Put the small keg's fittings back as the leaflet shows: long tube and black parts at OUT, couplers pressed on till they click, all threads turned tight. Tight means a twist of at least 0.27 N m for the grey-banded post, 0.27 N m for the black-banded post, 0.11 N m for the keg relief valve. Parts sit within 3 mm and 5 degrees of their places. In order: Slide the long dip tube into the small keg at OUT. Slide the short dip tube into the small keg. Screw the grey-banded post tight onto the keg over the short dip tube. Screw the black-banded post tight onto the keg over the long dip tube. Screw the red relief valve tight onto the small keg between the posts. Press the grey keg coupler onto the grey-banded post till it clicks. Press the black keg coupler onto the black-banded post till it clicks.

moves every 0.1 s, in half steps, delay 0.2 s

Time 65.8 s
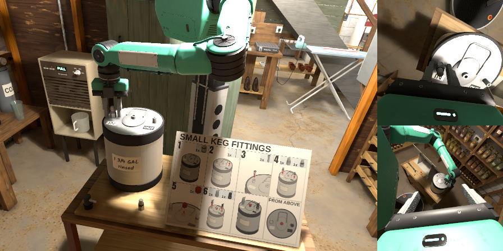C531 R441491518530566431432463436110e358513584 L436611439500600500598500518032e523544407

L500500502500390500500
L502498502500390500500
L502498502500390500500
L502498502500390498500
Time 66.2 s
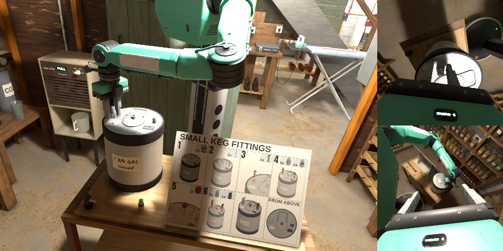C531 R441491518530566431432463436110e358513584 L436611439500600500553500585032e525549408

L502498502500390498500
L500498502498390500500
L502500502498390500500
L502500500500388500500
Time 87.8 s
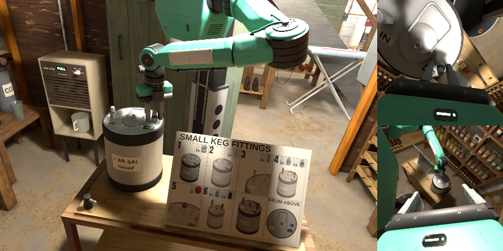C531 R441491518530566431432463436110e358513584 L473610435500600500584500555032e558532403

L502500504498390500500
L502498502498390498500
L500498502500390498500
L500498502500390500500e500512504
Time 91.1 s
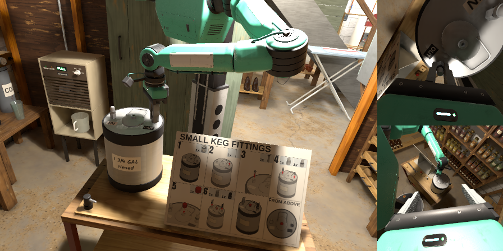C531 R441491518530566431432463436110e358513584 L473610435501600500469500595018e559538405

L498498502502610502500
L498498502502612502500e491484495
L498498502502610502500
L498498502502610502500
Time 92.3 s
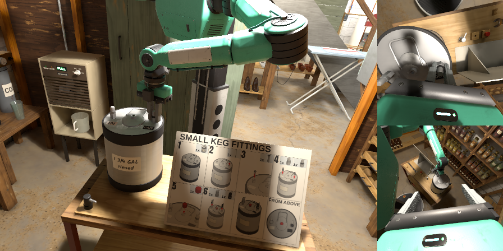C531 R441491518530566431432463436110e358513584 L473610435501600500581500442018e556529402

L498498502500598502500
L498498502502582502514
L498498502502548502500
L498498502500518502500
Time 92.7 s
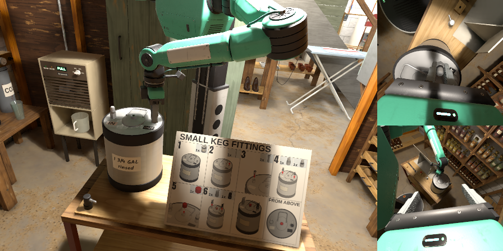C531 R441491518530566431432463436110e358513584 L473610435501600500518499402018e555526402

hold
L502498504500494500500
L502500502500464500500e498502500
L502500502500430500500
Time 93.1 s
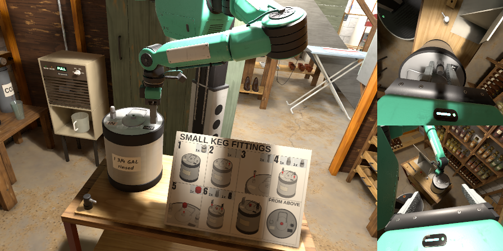C531 R441491518530566431432463436110e358513584 L473610435500600500503500400032e555526401

L502498502500406500500
L502498502500396500500
L500498502500392500500e502510502
L500498502500390498500
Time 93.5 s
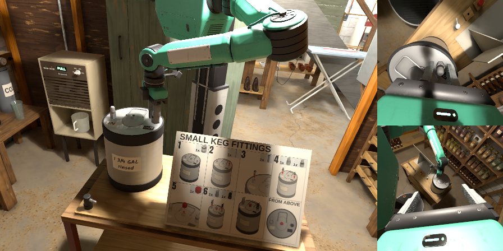C531 R441491518530566431432463436110e358513584 L473610435500600500556500417032e556527402

L500498502500388498500
L502500502500390500500
L502498502500390500500e502512504
L502498502500390500500
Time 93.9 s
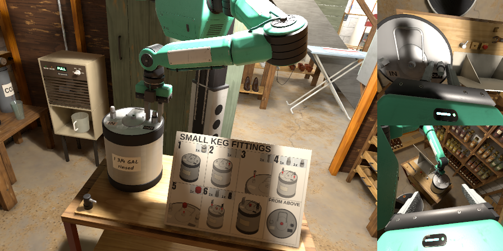C531 R441491518530566431432463436110e358513584 L473610435500600500599500486032e556530402

L500498502500390498500
L500498502500390498500
L500498504500390500500e500512504
L502500504498390500500
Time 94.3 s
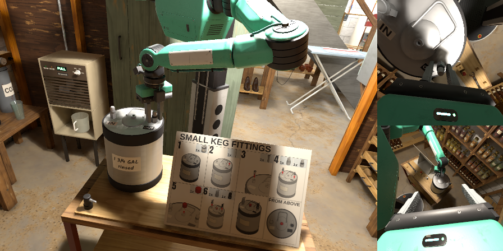C531 R441491518530566431432463436110e358513584 L473610435500600501577499564032e558533403

L502498502498390498500
L500498502500390498500e500512502
L500498502500390500500
L500498502500390500500
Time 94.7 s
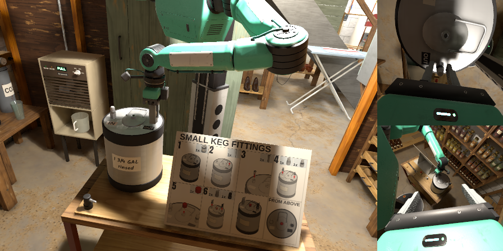C531 R441491518530566431432463436110e358513584 L473610435500600500504500600032e559536404

L502498502500390498500
L502500502500390498500e498514504
L500500502498390498500
L500498502498390500500
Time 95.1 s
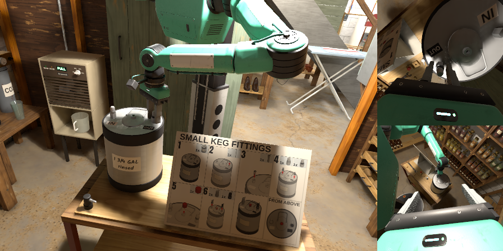C531 R441491518530566431432463436110e358513584 L473610435500600501429500570032e560539405

L500498502500390500500e502512504
L502498502500392498500
L502498502500402498500
L502498502500418500500
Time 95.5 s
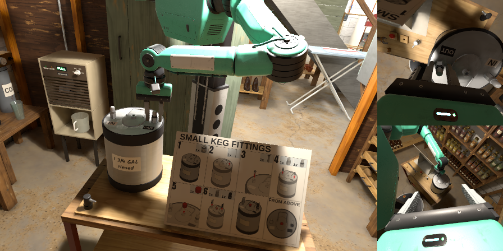C531 R441491518530566431432463436110e358513584 L473610435500600500400500494032e561541406

L500498502500450500500
L500498502500482500500
hold
L502500502500500500468
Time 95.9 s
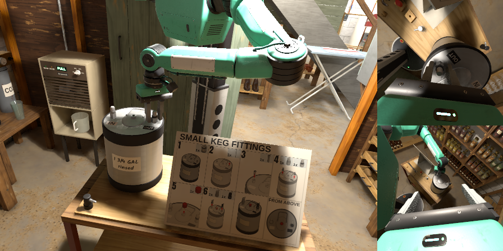C531 R441490518530566431432463436110e358513584 L473610435500600501415500447032e562544407

hold
hold
hold
hold
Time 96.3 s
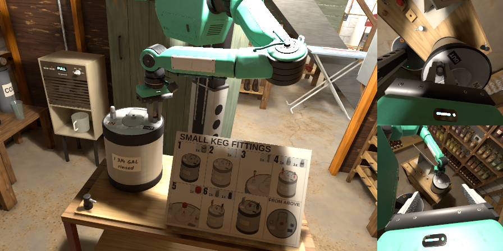C531 R441491518530566431432463436110e358513584 L473610435500600501415500447019e562544407

hold
L500498500498536500500
L500498500498574500500e491484493
L500498500500594502500
L498498500500604502500
L500498500498610502500
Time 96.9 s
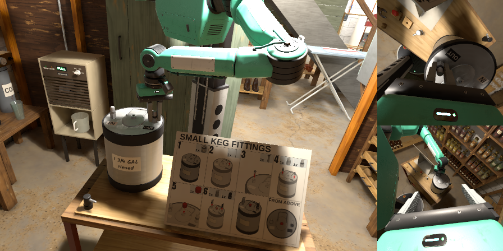C531 R441490518530566431432463436110e358513584 L473610435500600501404500471018e561542407

L498498500500610502500
L498498502500610502500e493484493
L498498502500610504500
L498498502500610504500
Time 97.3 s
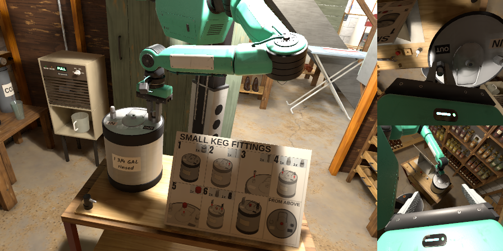C531 R441491518530566431432463436110e358513584 L473610435501600500413501550018e560540406

L500498502500610502500
L500498502500610502500e493484495
L498498502502610502500
L498498502502610504500
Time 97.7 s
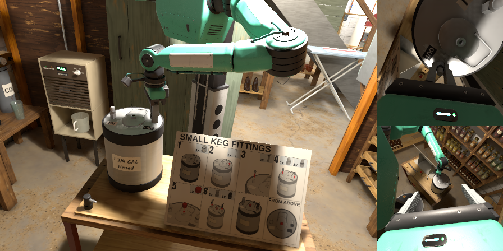C531 R441491518530566431432463436110e358513584 L473610435501600500479500598018e559537405

L498498502502610504500
L500498502502610502500e493482495
L500498502500612502500
L498498502500610502500
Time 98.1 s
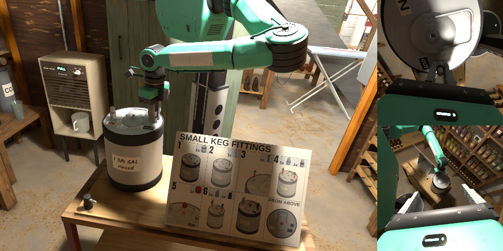C531 R441491518530566431432463436110e358513584 L473610435500600500558500582018e558534404

L498498502500610502500
L498498502502610502500
L498498502502610502500e489482495
L498498502500610502500
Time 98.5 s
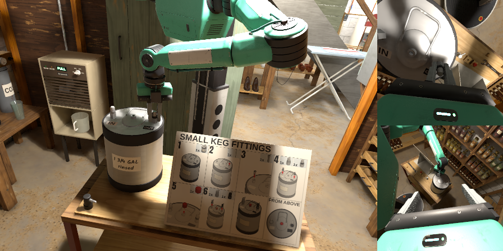C531 R441491518530566431432463436110e358513584 L473611435500600500599500512018e557531403

L498498502500612502500
L498498502500610502500
L498498502502608502500
L498498502502600502500e494488497
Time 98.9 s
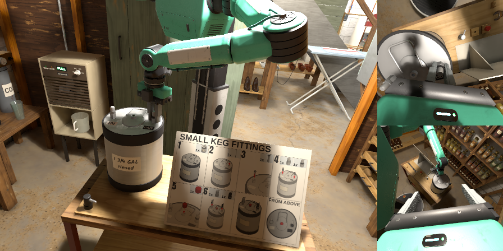C531 R441491518530566431432463436110e358513584 L473611435501600500575499434018e556528402

L498498502500584502514
L498498502500548502500
L500498502502516502500
hold
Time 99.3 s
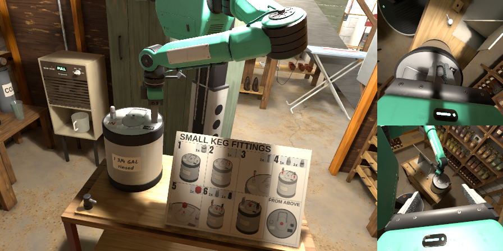C531 R441491518530566431432463436110e358513584 L473611435501600500511500401026e554525401

L502498504500494500500
L502498504500464500500
L500498502500432500500
L500500502500408500500e500508502
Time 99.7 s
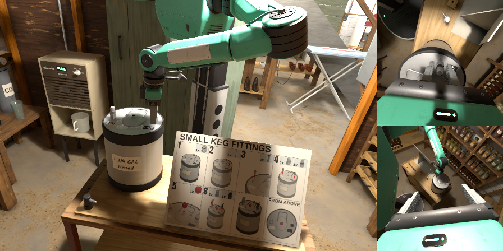C531 R441491518530566431432463436110e358513584 L473610435500600501505500400032e555525401

L502500502500394498500
L502498502500390498500
L502498502500390498500
L500498502498390500500
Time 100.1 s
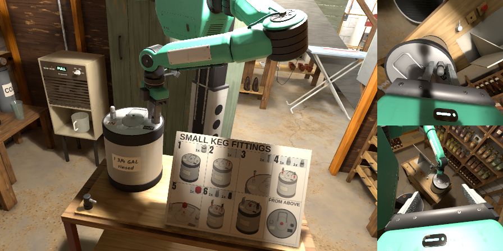C531 R441490518530566431432463436110e358513584 L473611435500600501565500424032e556527402

L500498502498390500500e500510502
L502498502500390498500
L500498502500390498500
L500498502500390500500
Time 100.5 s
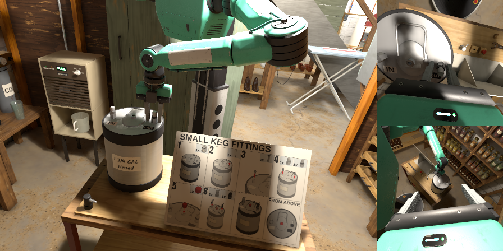C531 R441491518530566431432463436110e358513584 L473611435500600500600500497032e557530403

L502498502500390500500
L502498502500390500500e502512504
L500500502500390498500
L500498502500390498500
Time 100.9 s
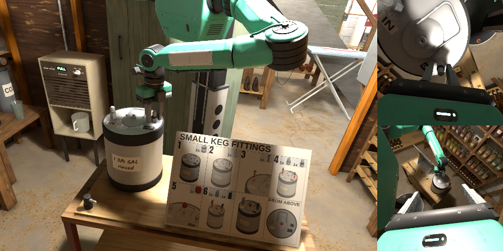C531 R441491518530566431432463436110e358513584 L473610435500600501569499572032e558534404

L500498504498390500500e500508502
L502498502498390500500
L502498502500390498500
L502500502500390498500
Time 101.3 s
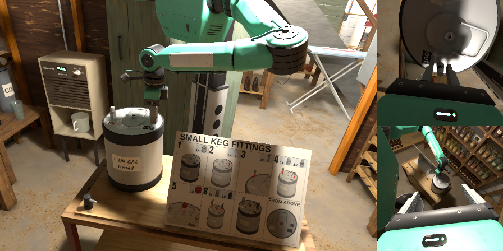C531 R441491518530566431432463436110e358513584 L473610435500600500493500600032e559536404

L500500502500390500500
L500498502500390500500
L502498502500390498500e498512504
L500498502500390498500
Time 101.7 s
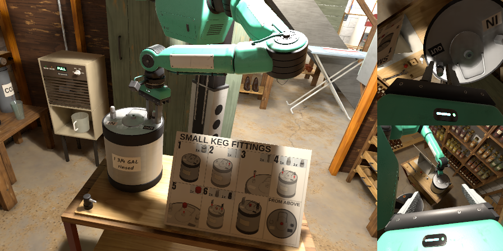C531 R441491518530566431432463436110e358513584 L473611435500600501421500562032e560539405

L500498502500392498500
L502498502500402498500
L502498502498416500500
L500500502498450500500
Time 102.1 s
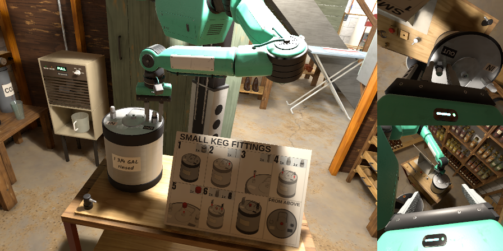C531 R441491518530566431432463436110e358513584 L473611435500600501401500484032e561542407

hold
L500498502
L502498502500500500468
hold
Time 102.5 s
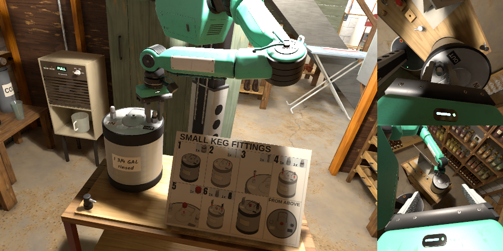C531 R441491518530566431432463436110e358513584 L473611435500600500415500447032e562544408

hold
hold
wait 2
L498498502500526500500e493492495
L498498502500554500500
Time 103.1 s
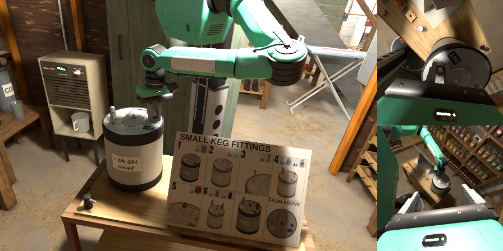C531 R441491518530566431432463436110e358513584 L473611435500600500416500446018e562544408

L498498502500580502500
L500498502500600502500
L500498502500610502500
L500498502500612502500e491482493
